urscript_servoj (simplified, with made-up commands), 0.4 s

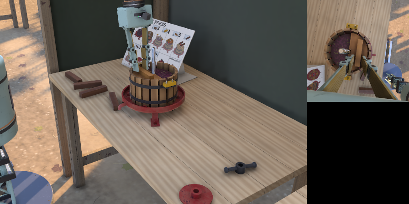R joints 23 33 119 -22 25 -94, 627 -318 972, 0 -18 -98, -100 -1 0, 33. Torso joints 153. Camera -70 -1513 1531, 47 74 -47, 84 -54 0
servoj([0.4089, 0.5775, 2.0825, -0.3895, 0.4389, -1.6430])
rq_move(207)
set_torso([0.153])

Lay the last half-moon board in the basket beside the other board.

servoj([0.3486, 0.5256, 2.0855, -0.3801, 0.4807, -1.6476])
rq_move(198)
